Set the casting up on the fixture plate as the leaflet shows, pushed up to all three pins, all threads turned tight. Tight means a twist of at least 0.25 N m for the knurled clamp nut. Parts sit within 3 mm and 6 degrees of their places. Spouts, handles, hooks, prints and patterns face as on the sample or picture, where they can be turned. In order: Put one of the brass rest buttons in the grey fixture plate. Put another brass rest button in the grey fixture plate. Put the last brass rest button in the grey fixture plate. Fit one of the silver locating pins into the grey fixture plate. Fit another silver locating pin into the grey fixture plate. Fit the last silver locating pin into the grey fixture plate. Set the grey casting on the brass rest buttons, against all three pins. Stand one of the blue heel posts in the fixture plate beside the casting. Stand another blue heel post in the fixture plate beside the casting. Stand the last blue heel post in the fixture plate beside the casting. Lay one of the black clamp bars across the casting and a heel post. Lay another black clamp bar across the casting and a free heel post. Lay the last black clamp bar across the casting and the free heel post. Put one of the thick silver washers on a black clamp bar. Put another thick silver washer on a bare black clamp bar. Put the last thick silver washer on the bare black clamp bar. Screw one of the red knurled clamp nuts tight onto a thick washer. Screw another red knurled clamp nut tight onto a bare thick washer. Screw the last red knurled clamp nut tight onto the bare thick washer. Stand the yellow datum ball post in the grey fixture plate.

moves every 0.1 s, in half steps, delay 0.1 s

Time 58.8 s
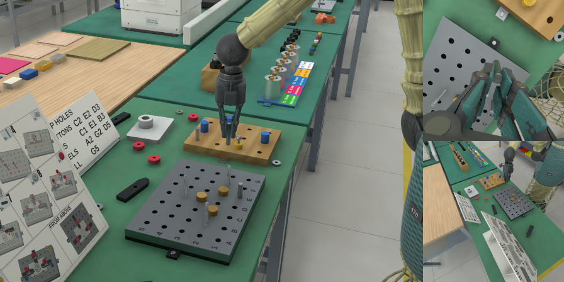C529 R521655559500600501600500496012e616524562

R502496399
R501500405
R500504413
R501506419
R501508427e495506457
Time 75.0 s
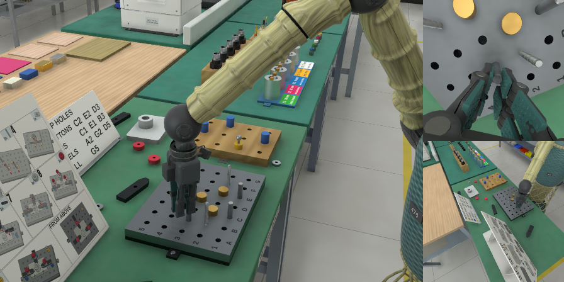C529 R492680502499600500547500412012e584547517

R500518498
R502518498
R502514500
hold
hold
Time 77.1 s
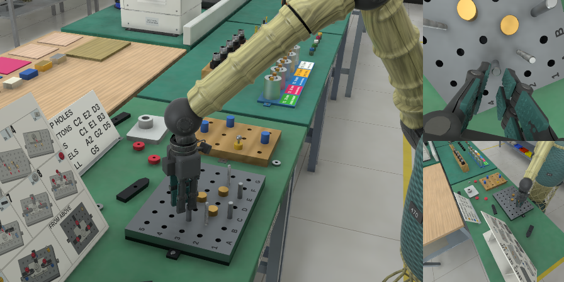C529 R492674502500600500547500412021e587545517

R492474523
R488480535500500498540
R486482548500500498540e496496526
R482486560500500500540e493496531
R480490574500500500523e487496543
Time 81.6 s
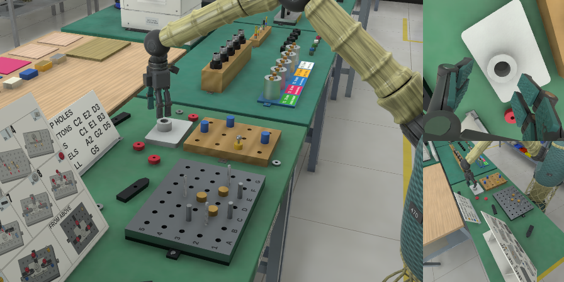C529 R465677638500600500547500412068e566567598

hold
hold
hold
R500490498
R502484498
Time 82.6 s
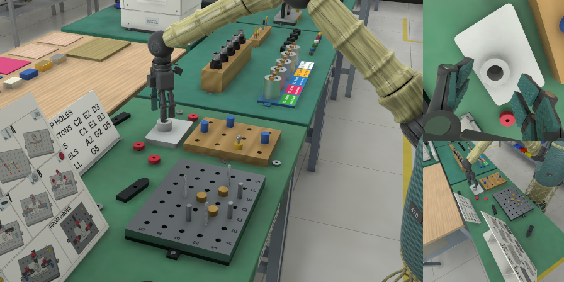C529 R468678637500600500547500412068e568565598

hold
hold
hold
R502510498
R502522498
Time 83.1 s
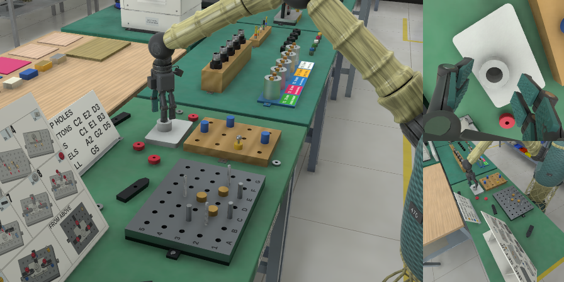C529 R468679637500600500547500412068e568565598

R502536500
R502544498
R502542498
R500528498
R502512498
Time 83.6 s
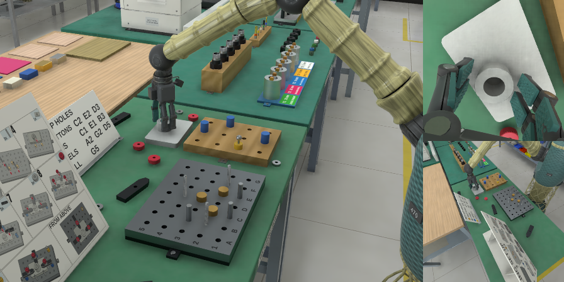C529 R468689637500600500547500412068e565568599

hold
hold
R500498500500500500475
hold
hold
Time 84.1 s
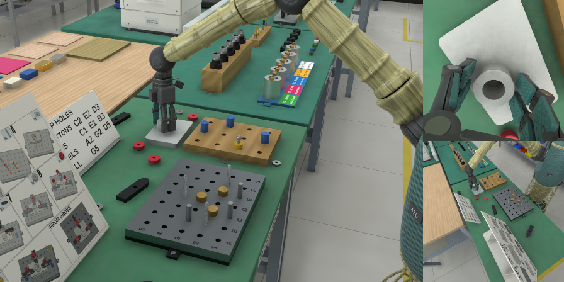C529 R469690637500600500547500412052e565569600

hold
hold
hold
R500500498500500500504
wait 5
R500496500
R500492500
R500478500
R500462498
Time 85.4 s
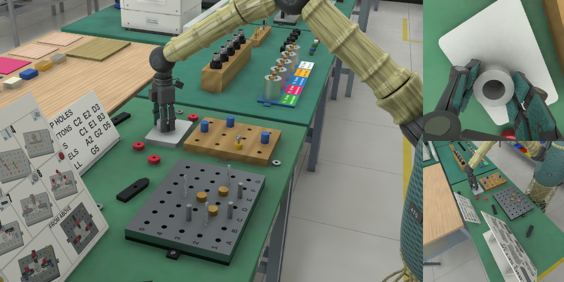C529 R469690637500600500546500411049e564569599

R501452494
R504452490
R507452481500498500500
R513456472500492500500
R516458460500484498500
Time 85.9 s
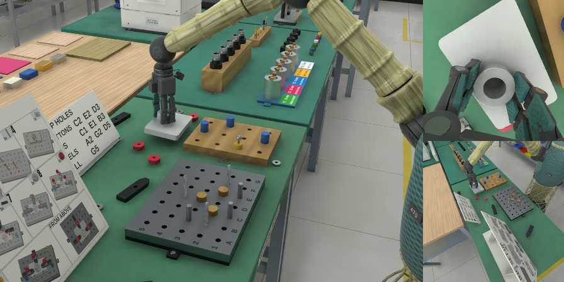C529 R469680635499600500548500412049e568564598

R520464451500476498500
R520468449500468500500
R521474455498464500500
R519476456498464498500
R519478458498464498500
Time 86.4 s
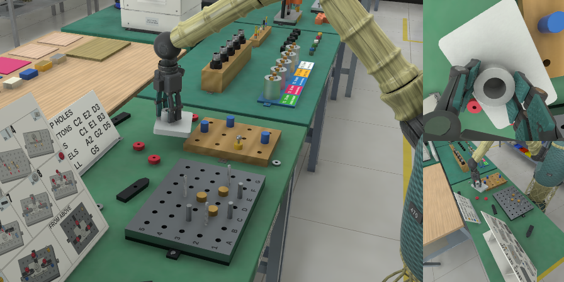C529 R474674623499600500570500428049e575556596

R517478454500464500500
R519478454500464500500
R519478456500464500500e516484499
R519482456498464498500e516486501
R517482456498464498500
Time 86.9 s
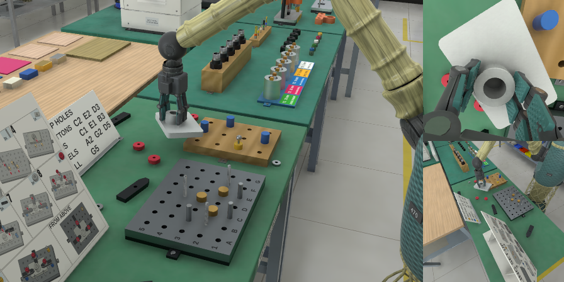C529 R478670611499600500590501457049e581551596

R519482454500464498500
R519482456500464500500
R519480454498464500500
R519482456498464498500
R517484458500464498500
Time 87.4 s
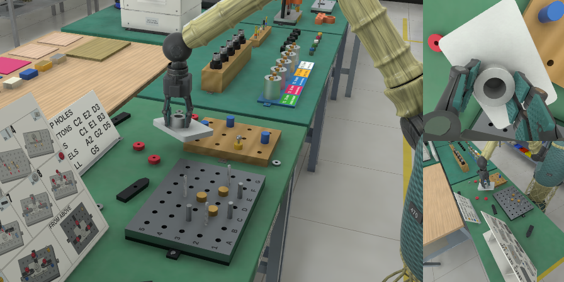C529 R483667599500600499600500490049e586548598

R517484456500464500500
R519484454500464500500
R521482455500462500500
R519484456500464498500
R517484456500464498500
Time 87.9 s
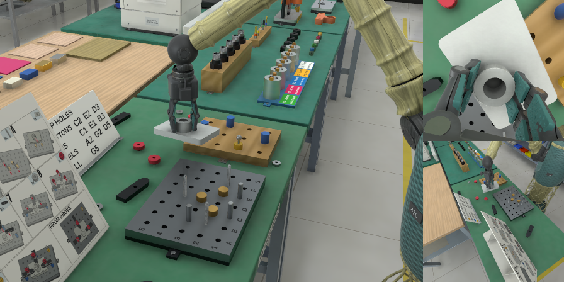C529 R488665588500600500597500525049e590546600

R519486454500464500500
R519484456500464500500
R519484456500464500500
R517482456500464500500
R517484454500464500500
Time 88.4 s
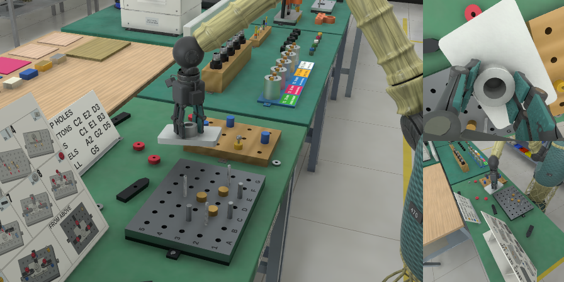C529 R492663576500600500582500557049e593545602

R519484456500464500500
R519484456500464500500
R519486456500464498500
R519486456500462498500
R517486456500462500500
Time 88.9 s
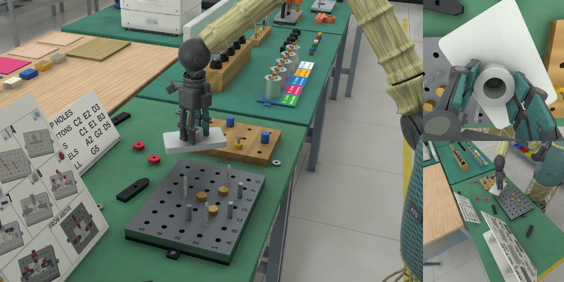C529 R497661565501600500557500582049e594545604

R519486456500464502500
R519486456500464500500
R519486456500464500500
R517486456500464500500
R517488456500464500500
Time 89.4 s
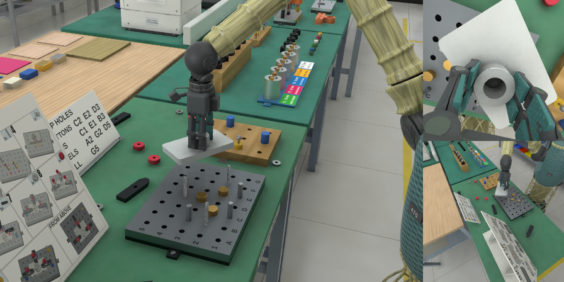C529 R502659553501600500525500597049e594546606

R519488456500464500500
R519488454500464500500
R519488454500464502500
R519490456500464502500
R519492456500464500500
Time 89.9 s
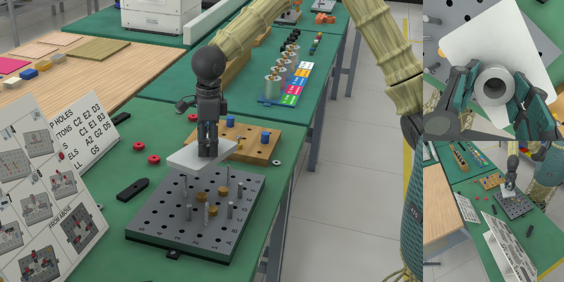C529 R506658541500600500490501600049e592547607

R517494454500464500500
R520496449500466500500
R523498447500472500500e481508493
R520504452500480502500e475520504
R514510464500488502500e479518503
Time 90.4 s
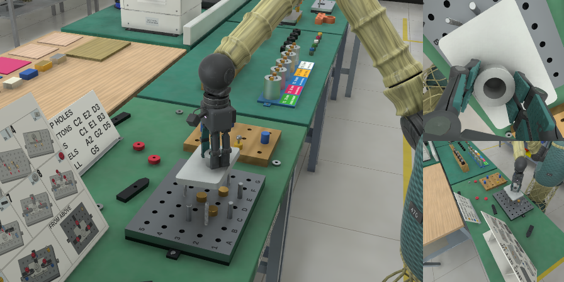C529 R511659528501600500461500592049e588549605

R510514477
R508512487
R505504493
hold
hold
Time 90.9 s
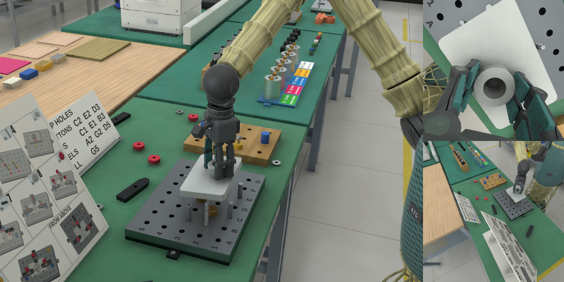C529 R513663523501600500458501591049e584552604

hold
hold
R502492500502498502500
hold
hold
R502492498
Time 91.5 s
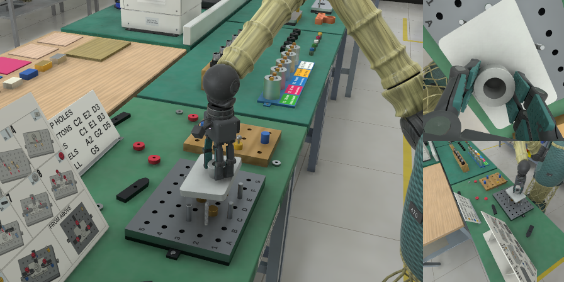C529 R513663523500600500457500590049e584552604

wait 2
R502494498499500504490
R502496498499502508500
R504496501498502514500
R504494501497502518500
R504494501498500514500
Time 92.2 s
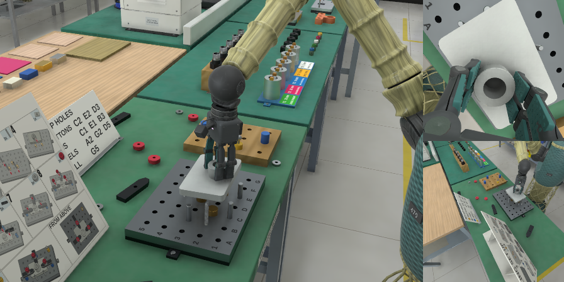C529 R513663523493600499458499591049e586551605

R502494498498500510500
hold
hold
hold
R502494500
R502496502
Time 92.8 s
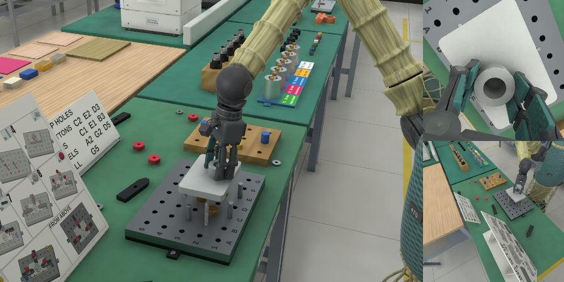C529 R514663523488599497458497591049e589549605

R504498503
R502502500
R502504498
R502504498
R502502498
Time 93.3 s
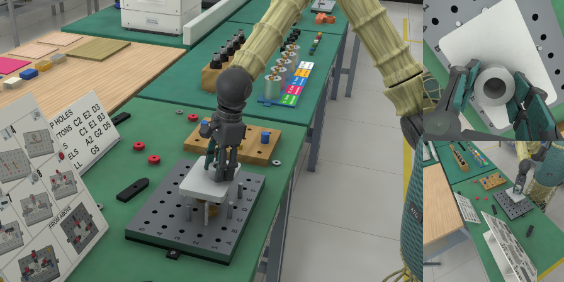C529 R514665524488599497458497591049e589549605

R502502498
R500504498
R500504498
R502504500
R502502500
